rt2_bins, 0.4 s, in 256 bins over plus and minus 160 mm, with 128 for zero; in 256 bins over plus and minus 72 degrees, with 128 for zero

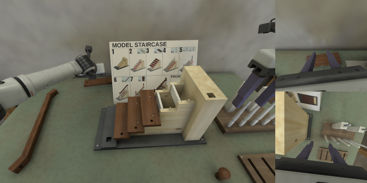R 390 -380 909, 0 0 -100, 0 -100 0, 68. L 785 188 780, 75 10 -66, 13 -99 0, 47. Base. Head -5 42. Camera 153 -7 1194, 74 -6 -67, -8 -100 0

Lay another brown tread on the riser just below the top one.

0 128 128 128 128 128 128 120 131 125 127 128 127 128 162 128 128 128 128 128
